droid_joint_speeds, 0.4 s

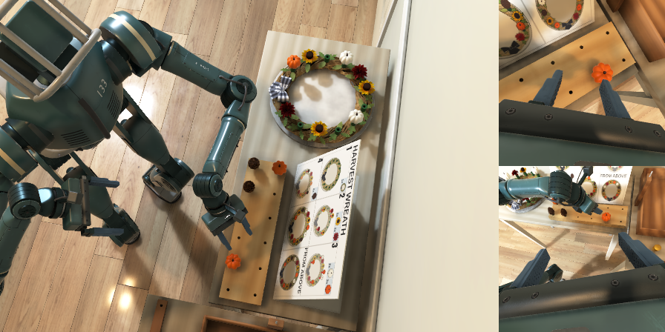R joints 63 51 -23 140 -91 88 25, 357 -120 1127, 47 60 -65, 80 -59 3, 110. L joints 65 25 -70 96 -141 80 54, 575 60 891, 56 -10 -82, -18 -98 0, 60. Torso joints 356. Base. Camera 854 -151 2336, -26 25 -93, 73 69 -2

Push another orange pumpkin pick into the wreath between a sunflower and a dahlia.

[0.00, 0.00, 0.00, 0.00, 0.00, 0.00, 0.00, 0.00, 0.06, -0.34, -0.04, -0.45, 0.00, -0.14, -0.13, 0.46, 0.000, 0.000, 0.000, 0.000]
